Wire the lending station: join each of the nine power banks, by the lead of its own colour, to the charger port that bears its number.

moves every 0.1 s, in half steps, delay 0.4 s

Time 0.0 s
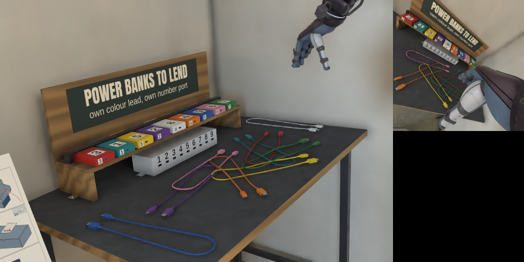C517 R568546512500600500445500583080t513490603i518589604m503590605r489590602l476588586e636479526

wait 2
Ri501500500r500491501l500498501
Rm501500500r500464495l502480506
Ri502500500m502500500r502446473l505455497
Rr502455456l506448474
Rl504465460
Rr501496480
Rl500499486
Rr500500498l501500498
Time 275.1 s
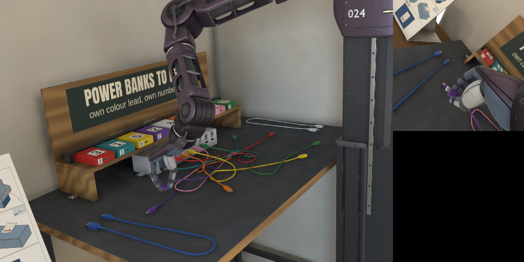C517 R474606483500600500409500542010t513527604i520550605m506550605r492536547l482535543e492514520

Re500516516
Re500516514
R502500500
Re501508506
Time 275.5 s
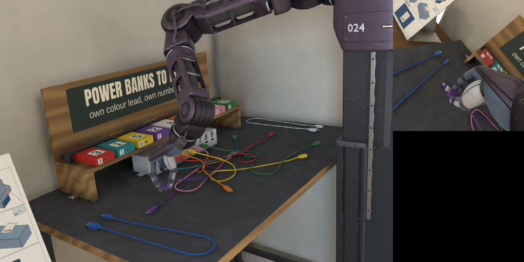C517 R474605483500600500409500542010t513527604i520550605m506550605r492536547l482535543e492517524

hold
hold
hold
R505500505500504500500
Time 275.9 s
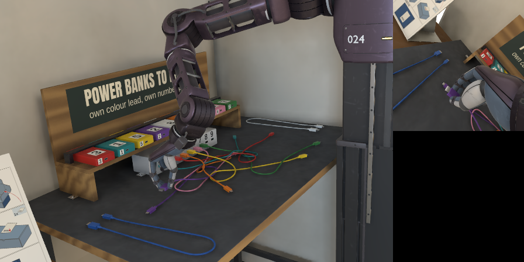C517 R474605483500600500409500542010t513527604i520550605m506550605r492536547l482535543e492520526

R506500513500512500500e498494498
R510500523500522500500e495486495
R512498528500528500500e495482493
R515498534502534500500e494480489
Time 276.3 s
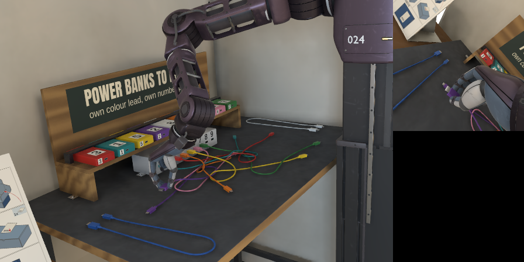C517 R474605483500600500410500543010t513527604i520550605m506550605r492536547l482535543e492520526

R516500536502538500500e495480493
R516500538500538500500e497484494
R516500538500538500500e498484500
R516500538502536500500e499488504
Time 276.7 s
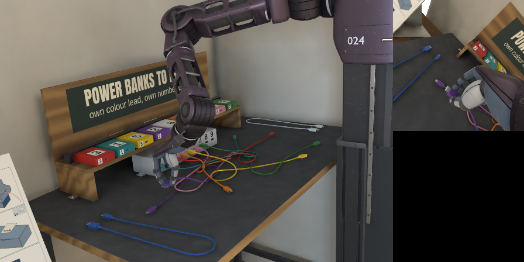C517 R476605489500600500420500559010t513527604i520550605m506550605r492536547l482535543e491516525

R516500538502536500500e502496512
R516498538500538500500t503521492m498488494e504498516
R516500538500538500500e502492516
R516500538500536500500
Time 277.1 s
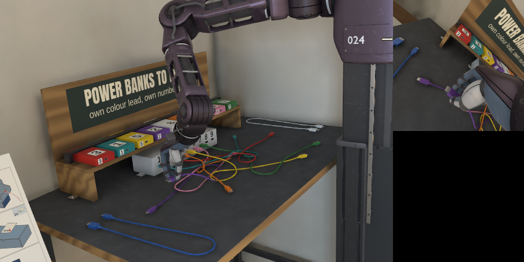C517 R479606497500600500439500579010t513527604i520550605m506550605r492536547l482535543e490513524

R516498538502536500500
R516498538502536500500m500490495
R516500538500536500500
R516500536500538500500
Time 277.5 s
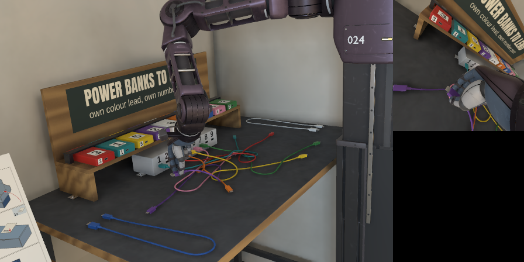C517 R482606506500600500463500593010t514527604i520551605m505549605r492536547l482535543e491513528

R516500538500538500500
R516500538500536500500
R516500538500536500500
R516498536500536500500
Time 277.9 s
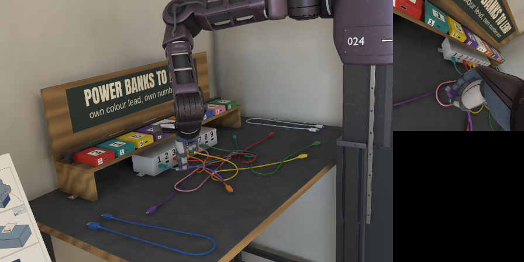C517 R485606514500600500490500599010t514527604i520551605m506550605r492536547l482535543e493513534

R516498536500538500500
R516500538500538500500
R516500538500536498500t501522492
R516500538502536498500
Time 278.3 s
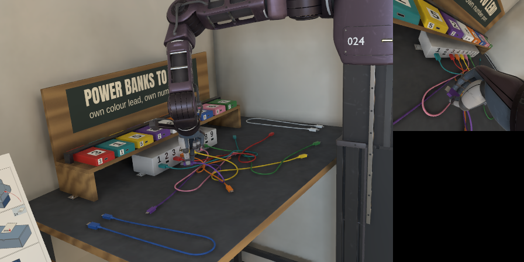C517 R488606522500600500517500599010t514527604i520551605m506550605r492536547l482535543e496512540

R516502538502536500500
R513512534500534502500
R512524528500530500500
R509532517500518500500
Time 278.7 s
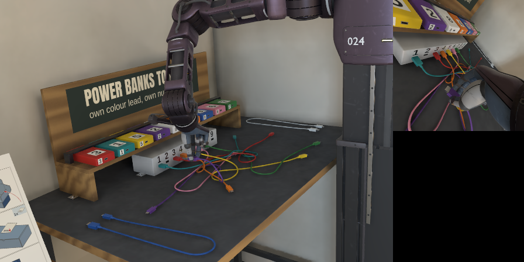C517 R491606531501600500543500590010t513527605i520550605m506550605r492536547l482535543e499512547

R503532504
R502520498
R502506498
hold
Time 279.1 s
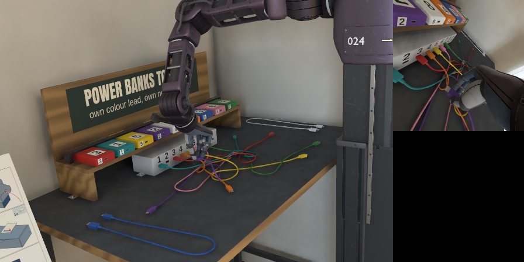C517 R494611537500600500561500579010t513527605i520550605m506550605r492536547l482535543e499512548

hold
hold
hold
R500498500
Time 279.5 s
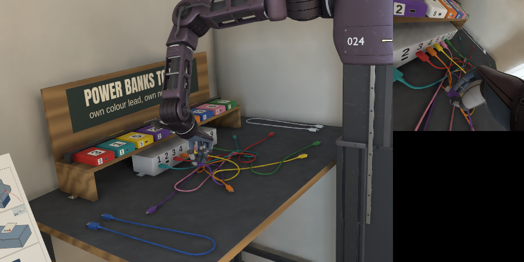C517 R493613537500600500561500579010t513527605i520550605m506550605r492536547l482535543e498513545

R491500507
R476502518502502498500
R458504531504504497500
R446506541504504497500e496516486
R445512539504504497500e498522486
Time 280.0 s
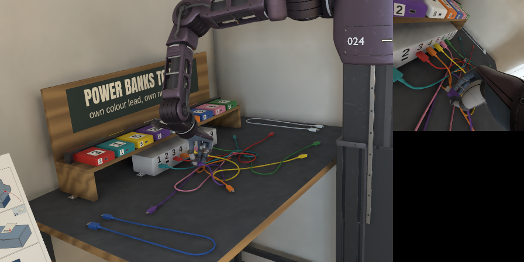C517 R493613537500600500561500579010t513527605i520550605m506550605r492536547l482535543e498513545

R457514533e495522483
R469510523
R480504515
R491500507
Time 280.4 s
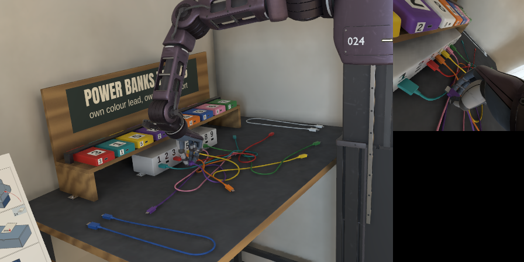C517 R484614544502600502563497578010t513527605i520550605m506550605r492536547l482535543e497516543

hold
hold
hold
R496500503
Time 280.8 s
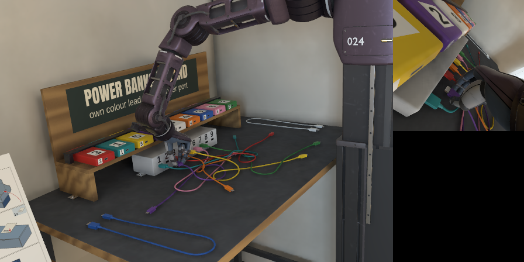C517 R477617549503600503564496577010t513527605i520550605m506550605r492536547l482535543e497518541

R491500507
R487500510t500522491
R489498510
R491498507
R493498505
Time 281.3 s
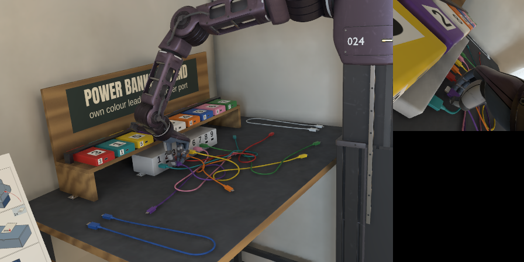C517 R476617550503600503563496577010t513527605i520550605m506550605r492536547l482535543e496519540

R493500505
R495498505
R496498503t503521492
hold
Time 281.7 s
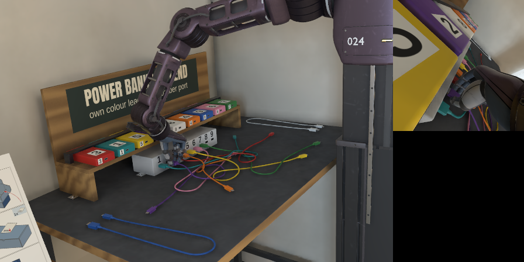C517 R474617552503600503564496577010t512527604i520550605m506550605r492536547l482535543e496520539

hold
R498500500504500499500t505525489i498487495m499486493
R496500499506500497500t507534482i497482492m498481490
R492500499507500495500t508535480
